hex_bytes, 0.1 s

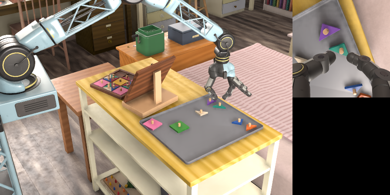R 306 919 1545, 1 100 0, 100 -1 9, 21, tips 0 -23 175, 30 126 156, 0 21 178, -30 126 156. Base. Camera 983, -2 51 86, 100 4 0

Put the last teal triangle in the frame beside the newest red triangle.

80280D842800800800DDC800800800800800800800800800800800800800800800
